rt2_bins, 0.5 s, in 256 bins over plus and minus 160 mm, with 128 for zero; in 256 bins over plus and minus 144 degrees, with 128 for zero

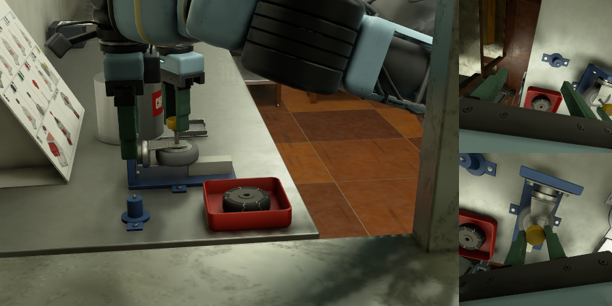R 528 -34 106, 1 1 -100, 63 -78 0, 31. L 559 185 155, 0 0 -100, 16 -99 0, 92. Camera 374 1003 451, 6 -93 -36, -100 -6 -1

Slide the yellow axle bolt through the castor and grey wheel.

0 128 128 113 128 128 128 253 128 128 128 128 128 128 41
